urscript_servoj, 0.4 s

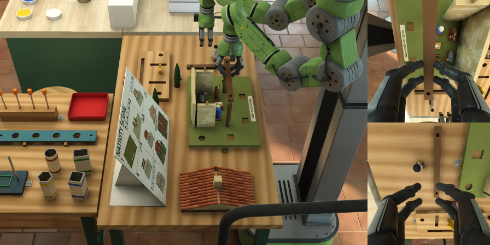R joints 26 -27 64 65 134 128 18, 406 -357 125, 0 0 -100, -1 100 0, 29, tips 18 -22 147, 18 23 146, -18 22 147, -18 -22 147. L joints -48 -23 67 68 58 -145 -74, 330 -80 184, 0 0 -100, 100 -1 0, 16, tips 18 16 146, 18 -16 145, -18 -16 145, -18 16 145. Torso joints 823. Base. Camera 517 1375 1383, -1 -70 -71, -100 1 1
servoj([0.4520, -0.4627, 1.1180, 1.1312, 2.3357, 2.2421, 0.3057]) # right
rq_move(196) # right
set_thumb([0.018, -0.022, 0.147]) # right
set_index([0.018, 0.023, 0.146]) # right
set_middle([-0.018, 0.022, 0.147]) # right
set_ring([-0.018, -0.022, 0.147]) # right
servoj([-0.8421, -0.4092, 1.1686, 1.1867, 1.0068, -2.5368, -1.2994]) # left
rq_move(223) # left
set_thumb([0.018, 0.016, 0.146]) # left
set_index([0.018, -0.016, 0.145]) # left
set_middle([-0.018, -0.016, 0.145]) # left
set_ring([-0.018, 0.016, 0.145]) # left
set_torso([0.823])
set_base([0.000, 0.000, 0.0000])

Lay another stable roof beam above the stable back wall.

set_thumb([0.018, -0.023, 0.147]) # right
set_ring([-0.018, -0.023, 0.147]) # right
servoj([-0.8397, -0.4004, 1.1289, 1.2027, 0.9805, -2.4943, -1.3232]) # left
rq_move(253) # left
set_thumb([0.018, -0.005, 0.136]) # left
set_index([0.018, 0.013, 0.130]) # left
set_middle([-0.018, 0.014, 0.131]) # left
set_ring([-0.018, -0.014, 0.130]) # left
set_base([0.000, 0.000, 0.0002])
